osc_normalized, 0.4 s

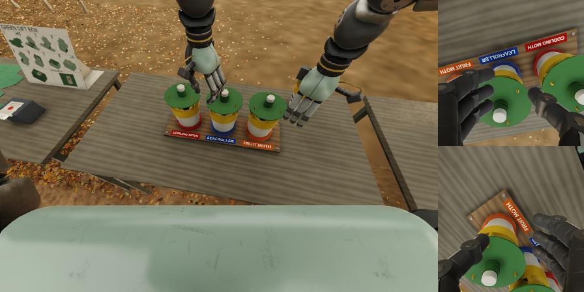R 444 -256 273, 0 1 -100, -76 64 0, 53, tips 0 -36 145, 23 35 147, 0 34 147, -23 35 146. L 509 44 301, 0 0 -100, 50 87 0, 42, tips 0 30 145, 23 -28 147, 0 -29 147, -23 -29 147. Base. Head 0 60. Camera 121 0 626, 50 0 -87, 0 -100 0

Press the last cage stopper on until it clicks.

[0.001, -0.004, -0.001, 0.000, 0.000, 0.000, 0.16, 0.000, 0.000, 0.000, 0.000, 0.000, 0.000, 0.000, 0.000, 0.000, 0.000, 0.000, 0.000, -0.030, 0.018, 0.009, -0.003, -0.006, -0.001, 0.32, 0.000, 0.000, 0.000, 0.000, 0.000, 0.000, 0.000, 0.000, 0.000, 0.000, 0.000, 0.000, 0.000, 0.000, 0.000, 0.000, 0.000]
